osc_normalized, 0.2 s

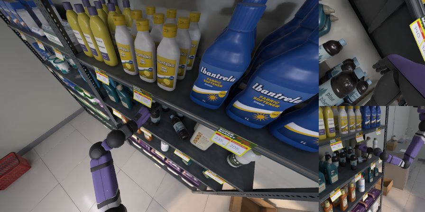R 533 263 1361, 70 -30 -65, 70 13 70, 93, tips 15 -10 122, 21 104 119, 4 105 123, -13 105 119, -28 102 98. Base. Head 33 51. Camera 263 42 1864, 52 34 -78, 55 -83 0

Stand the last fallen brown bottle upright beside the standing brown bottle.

[0.075, -0.136, -0.028, 0.197, 0.050, -0.069, -1.00, 0.000, 0.000, 0.000, 0.000, 0.000, 0.000, 0.000, 0.000, 0.000, 0.000, 0.000, 0.000, 0.000, 0.000, 0.000, 0.000, 0.000, 0.000, 0.000, 0.000]
